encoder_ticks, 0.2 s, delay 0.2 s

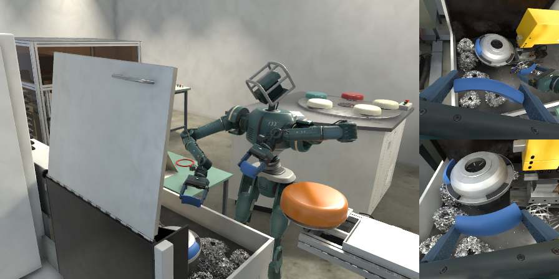R joints 66 39 -88 102 24 -53 -114, 579 -110 949, 73 21 -65, 28 -96 0, 107. L joints 127 54 -118 130 63 -52 -112, 482 147 1164, 70 -26 -66, -35 -94 0, 107. Torso joints 466. Base. Camera 1637 848 1747, -74 -59 -32, -64 77 3
2800,2497,1047,3207,2326,1448,755,107,3496,2666,701,3529,2764,1454,776,107,466,0,0,2048

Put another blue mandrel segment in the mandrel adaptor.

2780,2259,1069,3019,2253,1281,888,97,3497,2666,701,3529,2764,1454,776,97,466,0,0,2048
